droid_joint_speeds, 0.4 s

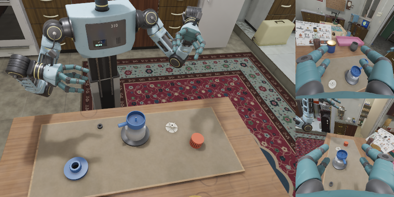R joints 19 25 21 128 96 -92 50, 423 -174 350, 36 90 -24, 92 -31 23, 74, tips 19 -44 131, 19 46 131, -19 46 131, -19 -46 131. L joints 33 30 20 135 -111 89 -76, 474 233 437, 81 -55 -22, -51 -83 21, 73, tips 19 44 131, 19 -46 131, -19 -46 131, -19 46 131. Torso joints 887. Base. Camera 1034 -204 883, -61 31 -73, 38 92 7

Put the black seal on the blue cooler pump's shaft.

[-0.16, 0.12, -0.19, 0.07, -0.32, -0.03, 0.19, 0.65, 0.000, 0.040, 0.000, 0.000, -0.032, 0.000, 0.000, -0.032, 0.000, 0.000, 0.032, 0.000, -0.10, 0.05, -0.37, -0.15, -0.36, 0.00, 0.07, 0.65, 0.000, -0.039, 0.000, 0.000, 0.036, 0.000, 0.000, 0.036, 0.000, 0.000, -0.036, 0.000, 0.002, 0.000, 0.000, 0.000]
